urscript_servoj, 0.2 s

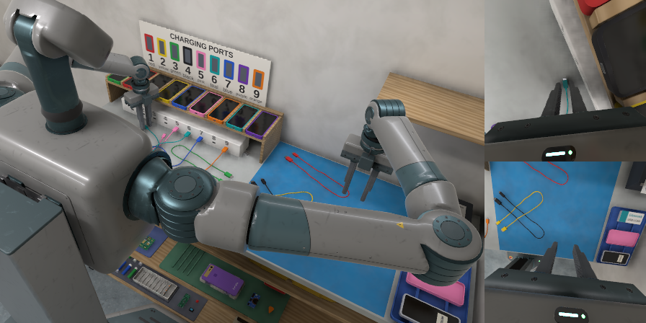R joints 96 77 -91 111 93 -94 35, 499 -489 1098, 0 0 -100, -1 -100 0, 40. L joints 80 47 -104 82 86 -68 109, 650 377 870, -1 0 -100, 95 -30 -1, 21. Torso joints 807. Base. Camera -280 -501 1839, 66 31 -68, 47 -88 6
servoj([1.6721, 1.3411, -1.5904, 1.9367, 1.6166, -1.6370, 0.6025]) # right
rq_move(176) # right
servoj([1.3931, 0.8279, -1.8118, 1.4300, 1.4953, -1.1903, 1.8983]) # left
rq_move(214) # left
set_torso([0.807])
set_base([0.000, 0.000, 0.0000])

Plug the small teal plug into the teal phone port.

servoj([1.3846, 0.8250, -1.8121, 1.4262, 1.4893, -1.1816, 1.8998]) # left
